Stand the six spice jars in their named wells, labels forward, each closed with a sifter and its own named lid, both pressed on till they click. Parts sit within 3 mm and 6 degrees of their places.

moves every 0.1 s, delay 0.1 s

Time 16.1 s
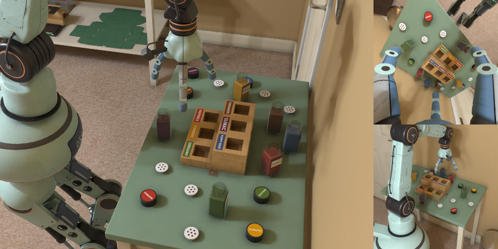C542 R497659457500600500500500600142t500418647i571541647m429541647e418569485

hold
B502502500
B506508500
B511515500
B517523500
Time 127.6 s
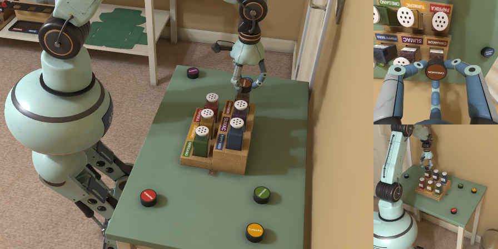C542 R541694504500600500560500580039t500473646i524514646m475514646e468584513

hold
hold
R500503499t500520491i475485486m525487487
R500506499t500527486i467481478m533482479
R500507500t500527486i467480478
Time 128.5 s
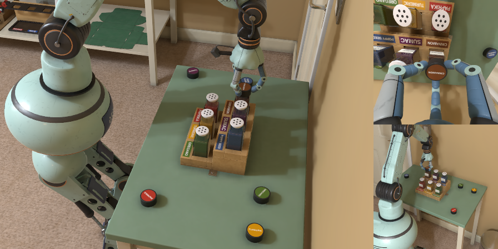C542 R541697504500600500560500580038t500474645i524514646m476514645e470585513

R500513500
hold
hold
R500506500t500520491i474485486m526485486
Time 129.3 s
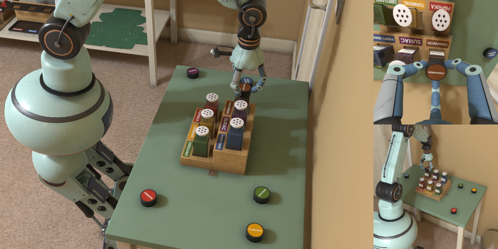C542 R541697504500600500560500580042t500471646i526515646m474515646e469585513

R500494500t500488500i510506500m490506500
R500482500t500488501m490506501
R500471499t500492501m493504501
R501464493
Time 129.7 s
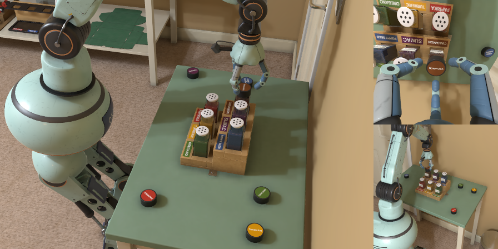C542 R541690504500600500561500580064t500460646i535520646m465520646e466582513

R502465485
R504478468500501500500
R507491451i500500501
R508500442
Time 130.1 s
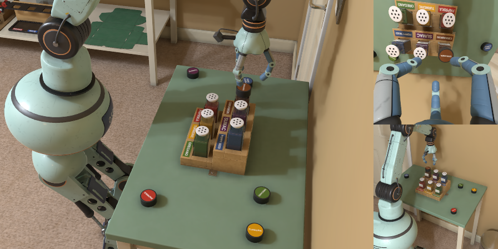C542 R543679491500600500561500579066t500460647i536521646m465520647e465582509

R509503440500501500500
R508504441500502500500
R508505442
R508508441499501500500
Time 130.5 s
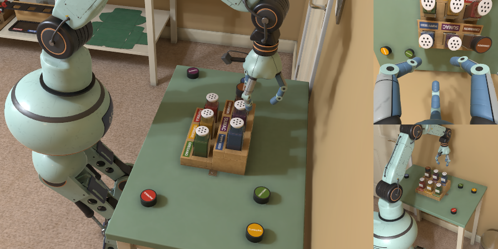C542 R546681464500600501563499578066t500460647i536521647m465520647e471589497

R508514443499501500500
R507527451
R506540458499501499500
R506549467499502499500
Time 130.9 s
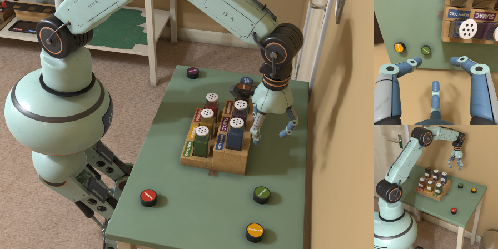C542 R549692442500600501564500577066t500460647i536520647m465520647e478602485

R504554474
R503558485
R501555495499501500500
R501545500
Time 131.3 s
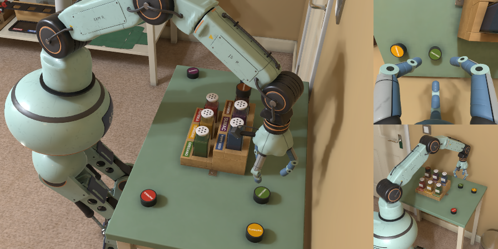C542 R550716434499600501565500576065t500460647i536520647m465520647e485616477

R501531501499501499500
R500516501
hold
hold
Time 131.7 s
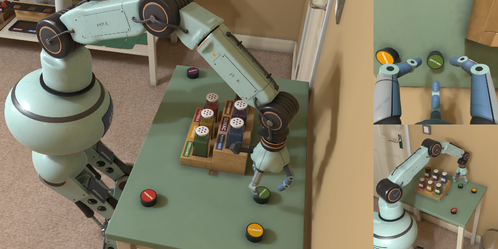C542 R551725434500600500566500575065t500460647i536520647m465520647e486620477

R500500500
R500502500t500505500i495497500m505498500
R499510500
R498519499t500505500i495497500m505498500
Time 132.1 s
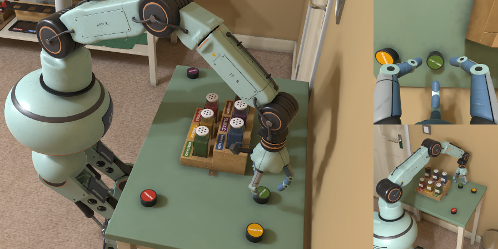C542 R550726434500600500566500575059t500463647i533519647m467519647e487621476

R498520499t500505500i495497500m504497500
R499515500t500505500i495497500m504497500
R499510500t500505500i495497500m504497500
R500505500t500505500i495497500m504497500
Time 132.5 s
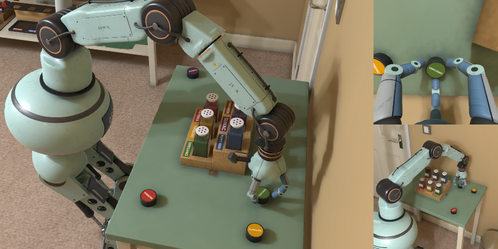C542 R550734434500600500566500575047t500469647i527516647m472516647e488624475

Rt500505500i495497500m505497500
Rt500505500i495497500m505498500
Rt500502499i496498498m503498499
Rt500507497i490494495m509495496
Rt500512495i484491492m516491493
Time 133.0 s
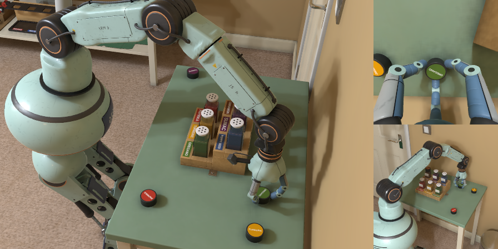C542 R550734434500600500566500575042t500471647i525514647m474515647e488625475

Rt500514495i483490492m517491492
Rt500513495
R500499500
R500497500m516491493
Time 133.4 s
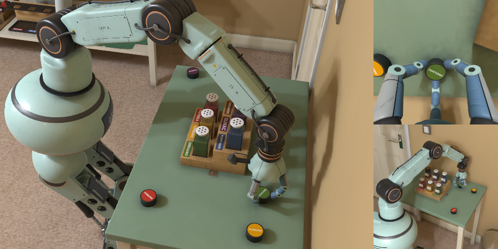C542 R550734434500600500566500575039t500472646i524513646m475514646e488625475

R500493500
R497482502501499500500
R494470506501498500500
R487459512500495500500
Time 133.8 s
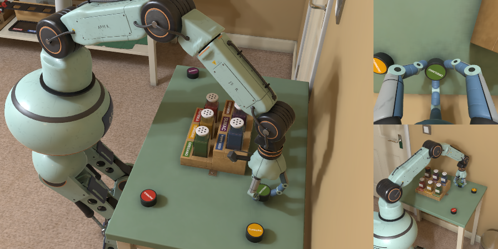C542 R549728435500600501565499576039t500473646i524513646m475514646e486619477

R482450517500491500500
R479448519500489501500
R477449521500488501500
R473453526500488501500
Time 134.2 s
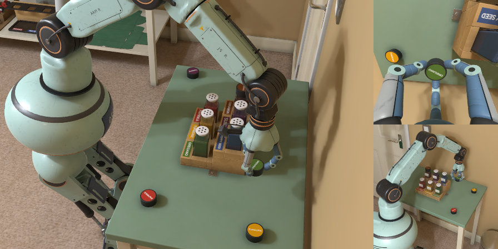C542 R541707442501600500554500584039t500473646i524513646m475514646e475598485

R468458530501487501500
R462469535501487501500
R459482538501488501500
R458495540500488501500
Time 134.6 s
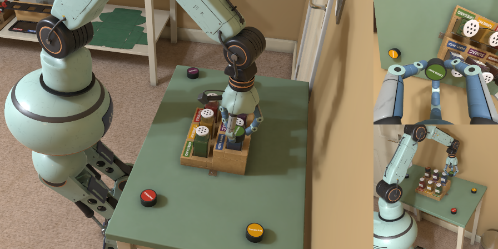C542 R526691456501600500537500593039t500473646i524513646m475514646e460581497

R459505538500488501500
R469511529501490501500
R481512518501493501500
R491508508
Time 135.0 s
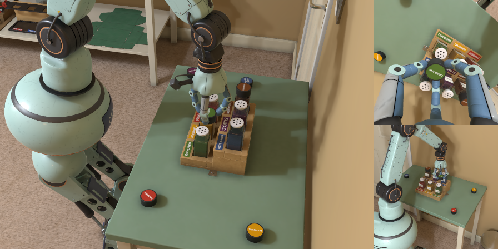C542 R511693470501600500522500598039t500473646i524513646m475514646e452575504

hold
hold
R500500500
R500502500
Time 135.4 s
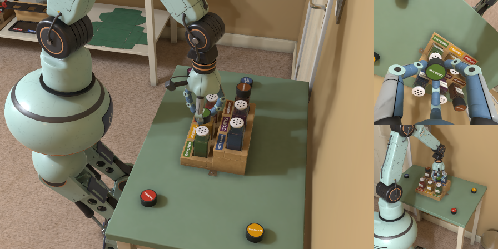C542 R510694471500600500520500598039t500473646i524513646m475514646e451575504

R500510500
R500519499
R501521499
R500519499
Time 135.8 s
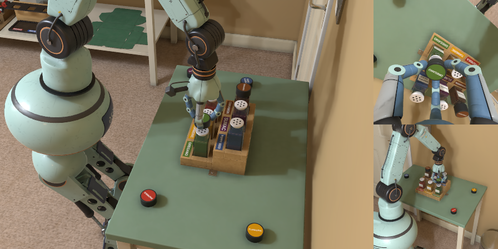C542 R510701471500600500521500598039t500473646i524513646m475514646e455577502

R500516500
R499513500i483492493m515490493
R500507500
R500502500
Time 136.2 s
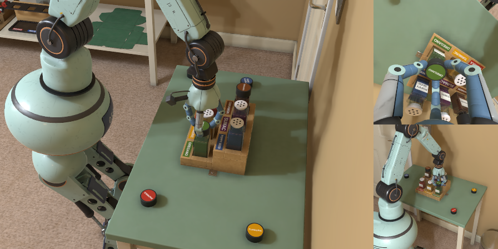C542 R510707471500600500520500598039t500473646i523514646m475513646e458579501

hold
hold
R500503500t500516494i480488491m520489491
R500506500t500525488i470482482m530483482
R500507500t500528486i467480479m534481479
